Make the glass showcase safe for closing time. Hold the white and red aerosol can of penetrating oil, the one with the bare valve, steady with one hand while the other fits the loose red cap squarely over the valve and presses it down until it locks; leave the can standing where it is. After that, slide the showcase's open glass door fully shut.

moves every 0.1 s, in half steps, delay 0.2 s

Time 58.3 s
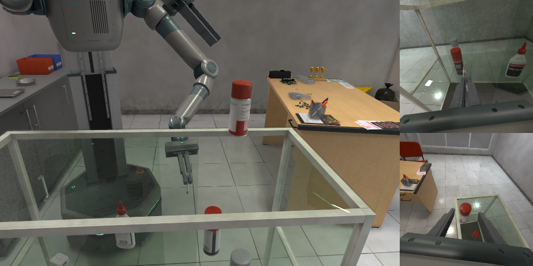C524 R514517444570570486480500402070e383473441 L494643451521550416403500476007e510565574

L612498508
L624498511
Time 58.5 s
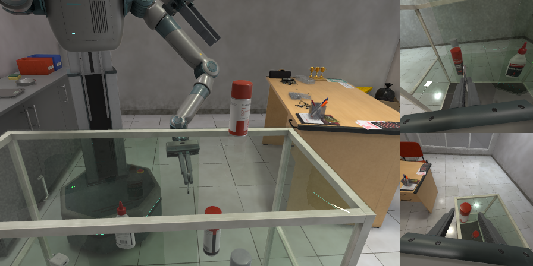C524 R514517444570570486480500402070e383473441 L497643451521550416403500476007e512563574

L630498512
L632498512
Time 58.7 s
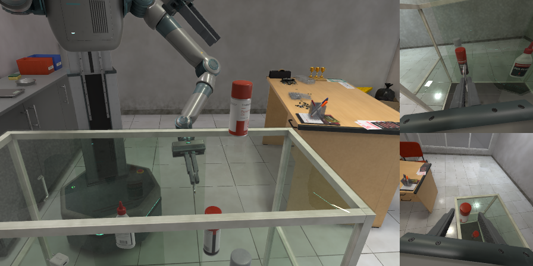C524 R514517444570570486480500402070e383473441 L505643452521550416403500476007e514561576

L632496512
L632496512
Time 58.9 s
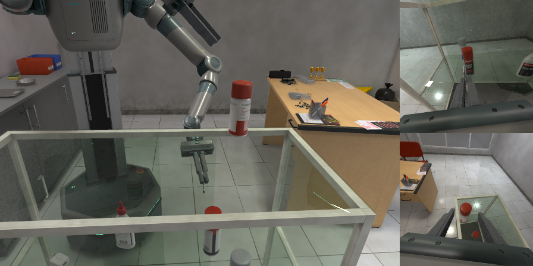C524 R514517444570570486480500402070e383473441 L514643453521550416403500476007e515559578

L632496512
L630496510
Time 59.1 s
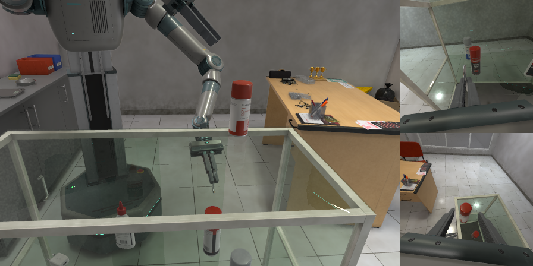C524 R514517444570570486480500402070e383473441 L523643454521550416403500476007e516559579

L630494510
L628494509
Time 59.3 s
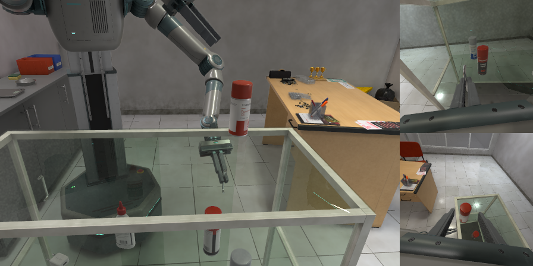C524 R514517444570570486480500402070e383473441 L530643454521550416403500476007e516558579

L626494509
L620494510
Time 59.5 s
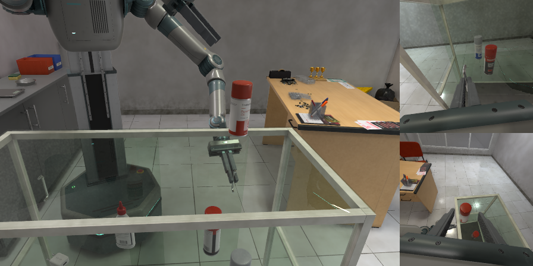C524 R514517444570570486480500402070e383473441 L540643455520550416403500476007e516559580

L604494509
L584494507
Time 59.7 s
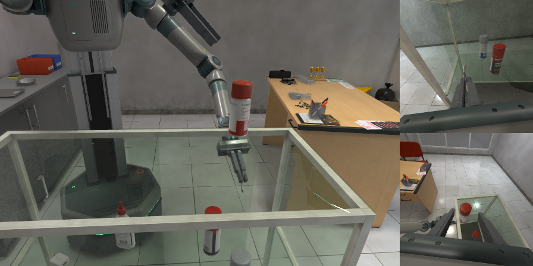C524 R514517444570570486480500402070e383473441 L551643456520550416403500477007e512563579

L564494506
L552494504
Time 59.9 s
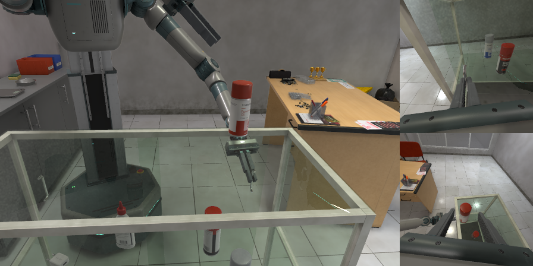C524 R514517444570570486480500402070e383473441 L559643457521551416403500476007e510565577

L546494502
L544494502
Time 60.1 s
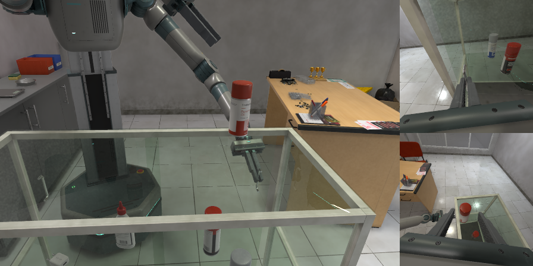C524 R514517444570570486480500402070e383473441 L563643457521550416403500476007e509566575

L542494502
L536494501
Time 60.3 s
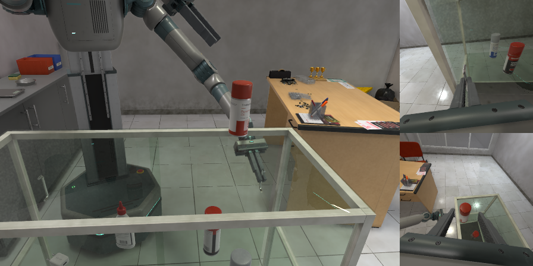C524 R514517444570570486480500402070e383473441 L566643457521550416403500476007e509566573

L528494501
hold
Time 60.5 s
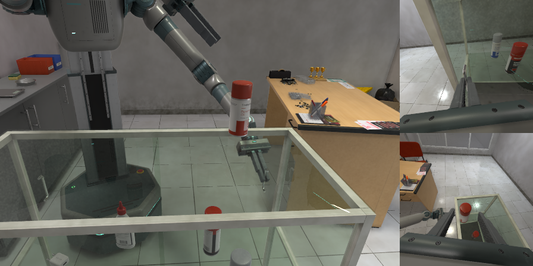C524 R514517444570570486480500402070e383473441 L568643457521550416403500476008e508566572

hold
hold
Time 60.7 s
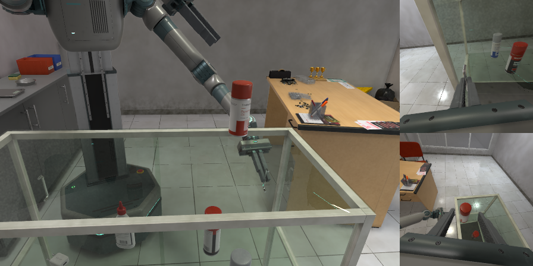C524 R514517444570570486480500402070e383473441 L568643457520550416403500477007e508566571

R500500500 L526494501
R500500500
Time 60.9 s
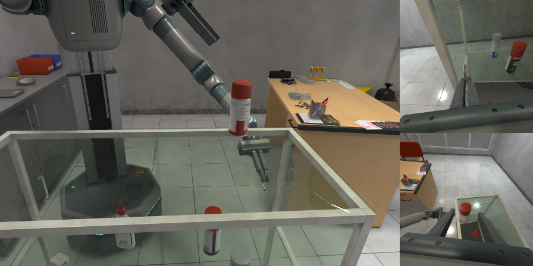C524 R514517444570570486480500402070e383473441 L568643457519550416403500477007e508566571

hold
L514494501
L502494498498494498521
L500494500
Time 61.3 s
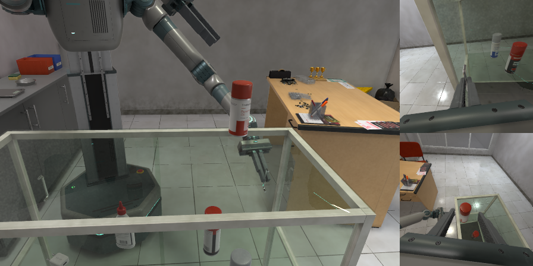C524 R514517444570570486480500402070e383473441 L568643457519550416403500477007e508566571

hold
R495494503 L488494500500498500500
